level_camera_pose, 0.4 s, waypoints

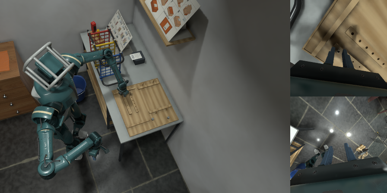R -121 1488 376, -1 96 -27, -28 -26 -93, 36. L 47 1804 1042, 10 99 12, 77 0 -63, 24. Base. Camera 1854, 12 86 50, 99 -14 0
R470872344499596473472474407036 L512951511510599512577500437024 B500500500

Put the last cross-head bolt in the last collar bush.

L512952511510599512577500436000
